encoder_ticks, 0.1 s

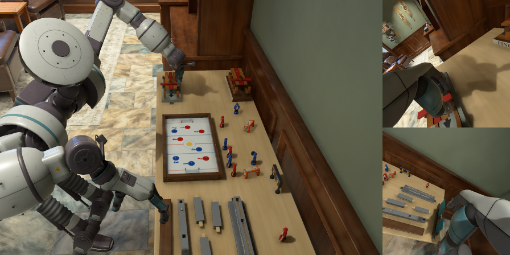R joints 55 108 -1 131 93 -67 42, 542 -400 367, 0 0 -100, 100 0 0, 119, tips 21 -14 152, 30 130 154, 6 130 155. L joints 37 120 -41 114 -109 67 -51, 427 764 101, -1 1 -100, 23 -97 -1, 37, tips 21 -30 154, 34 -85 155, 9 -90 155. Torso joints 361. Base. Camera 766 -932 1127, -12 77 -63, 99 16 2
2672,3274,2036,3536,3107,1287,2529,119,21,-14,152,30,130,154,6,130,155,2465,3417,1586,3348,807,2813,1469,37,21,-30,154,34,-85,155,9,-90,155,361,0,0,2048

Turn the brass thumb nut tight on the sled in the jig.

2676,3273,2033,3536,3107,1287,2528,119,21,-14,152,30,130,154,6,130,155,2473,3429,1586,3350,823,2813,1460,36,21,-30,153,34,-85,155,9,-91,156,361,0,0,2048
